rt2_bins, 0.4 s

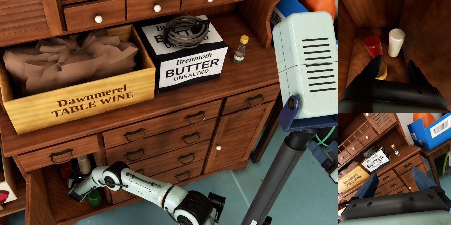R 207 -131 856, 71 69 -14, 61 -70 -37, 94. L 81 754 161, 64 39 -67, 51 -86 -1, 73. Camera -551 139 1763, 58 19 -79, 39 -92 7

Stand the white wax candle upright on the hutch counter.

0 128 128 128 128 128 128 0 120 141 132 140 125 165 57
